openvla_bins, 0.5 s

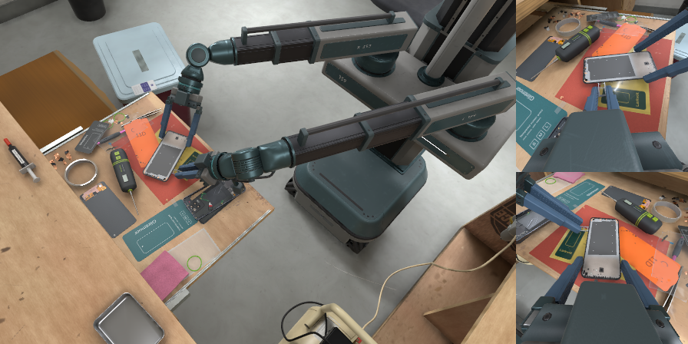R -238 -98 994, -30 94 19, -94 -32 11, 73. L -208 0 940, -77 8 63, 32 -80 50, 14. Camera 1567, 8 -50 -87

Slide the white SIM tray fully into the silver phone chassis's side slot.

128 128 128 128 128 128 202 121 126 129 128 128 129 28
